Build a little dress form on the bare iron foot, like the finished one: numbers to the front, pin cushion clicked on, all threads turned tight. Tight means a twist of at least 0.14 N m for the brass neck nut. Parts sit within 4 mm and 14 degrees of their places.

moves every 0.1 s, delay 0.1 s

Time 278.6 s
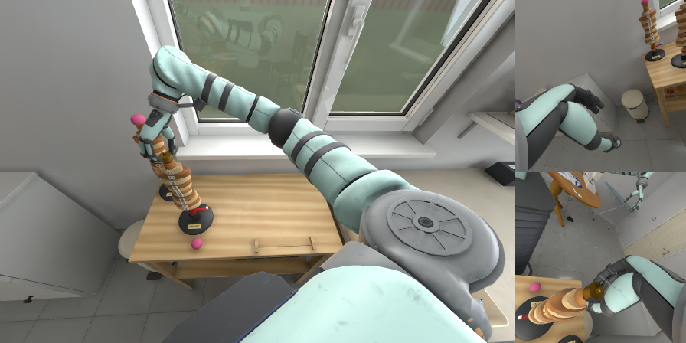C548 R442580333500600500434500425022t511523604i519558605m504557605e522560337 L369570204517598511554500416051t512493604i518429605m503429605e413566132 E467545

R502498500500554500500
R501498499500555500500e522490506
R501498499500556501500t504511497i499492498m500497499
R501498499500556501500e499478502
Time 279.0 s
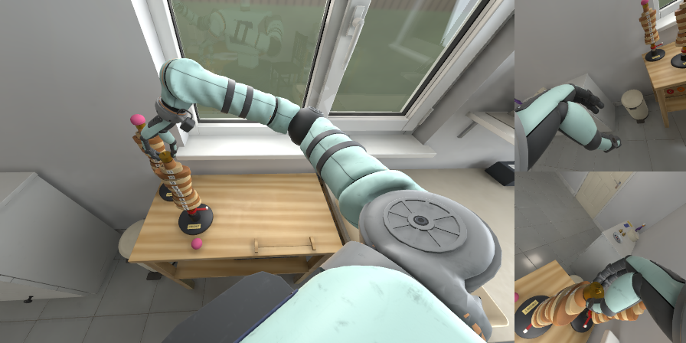C548 R442580333501600500400501493022t511523604i519558605m504557605e534559340 L369570204517598511554500416051t512493604i518429605m503429605e413566132 E467545

R501498499500555500500
R500498499500555500500t503510498
R500498500500555500500
R501498501500552500500
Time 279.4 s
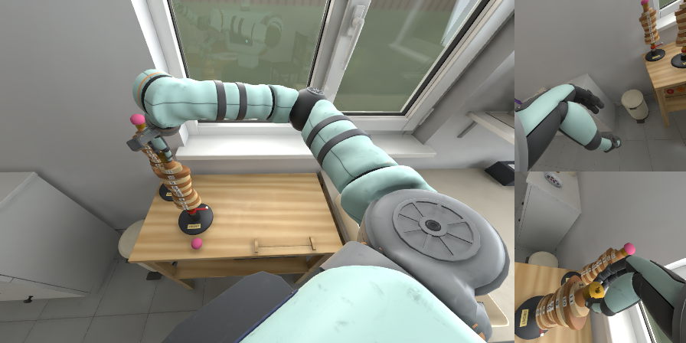C548 R442580333500600500428501570022t512523604i519558605m503557605e529547340 L368570204517598511554500416051t512493604i518429605m503429605e412566132 E467545

R502498500501547500500
R502498500501536500500
R502498500500525500500i499493498m500499499
R502498500500513500500
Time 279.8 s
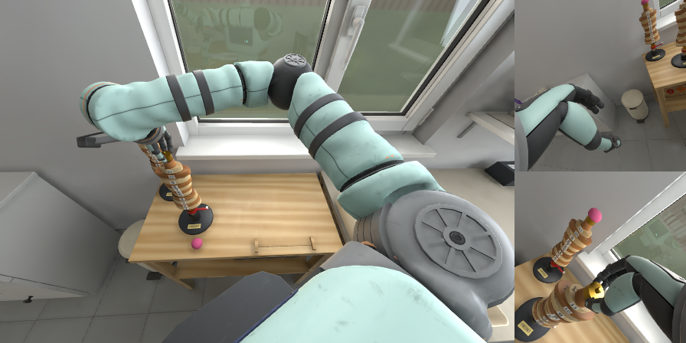C548 R442580334499600500489500599022t513522604i519557605m503556605e516532334 L369570204517598511554500416051t512493604i518429605m503429605e413566133 E467545

R502498500
Rm500498500
Rt503512497i499491498
hold
